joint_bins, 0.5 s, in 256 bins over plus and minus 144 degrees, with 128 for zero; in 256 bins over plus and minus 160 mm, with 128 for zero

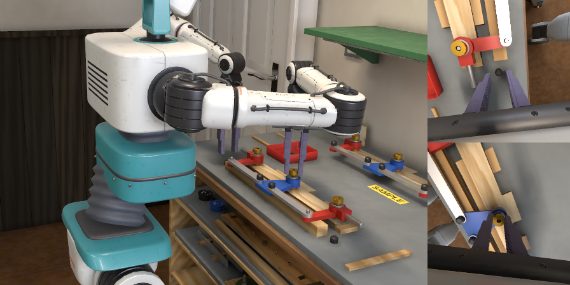R joints 86 21 -86 97 87 -94 17, 440 -47 90, 0 0 -100, 86 -52 0, 24. L joints 114 50 -123 122 96 -71 -23, 379 215 69, 0 0 -100, -100 -1 0, 34. Torso joints 375. Base. Camera -373 -1205 623, 42 85 -32, 90 -43 3

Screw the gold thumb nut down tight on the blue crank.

127 128 129 127 128 127 185 0 128 128 128 128 128 128 128 67 128 128 128 128
